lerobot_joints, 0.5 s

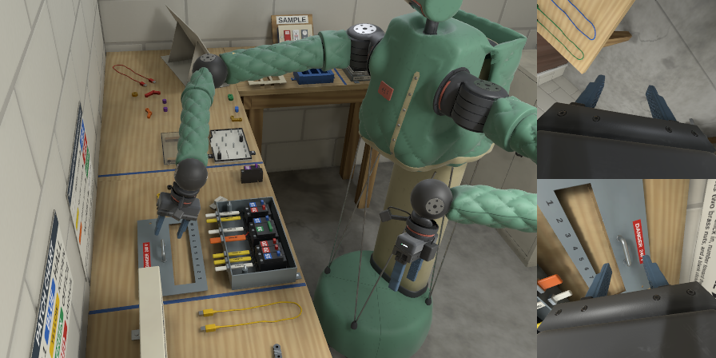R joints 83 26 -92 84 -116 81 -6, 937 -68 99, 31 -14 -94, 86 -37 34, 55. L joints 96 85 -94 128 -105 84 -38, 615 498 233, 28 12 -95, -95 -13 -29, 73. Torso joints 729. Base. Camera 1388 973 1137, -49 -64 -60, -82 58 5
{"right_j1.pos": 83.3, "right_j2.pos": 26.0, "right_j3.pos": -92.4, "right_j4.pos": 83.7, "right_j5.pos": -115.7, "right_j6.pos": 81.1, "right_j7.pos": -5.9, "right_grip.pos": 50, "left_j1.pos": 96.3, "left_j2.pos": 85.0, "left_j3.pos": -94.1, "left_j4.pos": 127.6, "left_j5.pos": -105.0, "left_j6.pos": 84.3, "left_j7.pos": -38.3, "left_grip.pos": 66, "t1.pos": 728.7, "forward.pos": 0.0, "left.pos": 0.0, "turn_left.pos": 0.0}

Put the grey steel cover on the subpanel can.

{"right_j1.pos": 82.0, "right_j2.pos": 25.4, "right_j3.pos": -93.0, "right_j4.pos": 81.7, "right_j5.pos": -116.8, "right_j6.pos": 79.4, "right_j7.pos": -6.6, "right_grip.pos": 46, "left_j1.pos": 96.3, "left_j2.pos": 85.0, "left_j3.pos": -94.1, "left_j4.pos": 127.5, "left_j5.pos": -105.0, "left_j6.pos": 84.3, "left_j7.pos": -38.3, "left_grip.pos": 66, "t1.pos": 728.6, "forward.pos": 0.0, "left.pos": 0.1, "turn_left.pos": 0.0}
